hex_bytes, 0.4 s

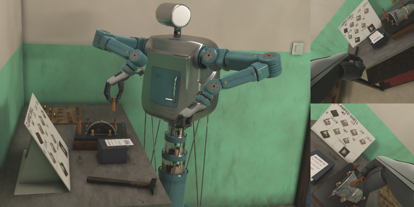R -164 471 1789, -2 100 -1, -97 -2 -24, 9, tips 15 36 125, 21 60 125, 4 60 126. L 164 547 1600, 0 100 0, 87 0 49, 0, tips 33 -78 95, 29 -110 121, 5 -40 64. Base. Camera 1535, 2 26 97, 100 -6 0

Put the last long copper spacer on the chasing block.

9466568AB7F380B78CFFF800800800800800800800800800800800800800800800FFF800800800800800800800800800800800800
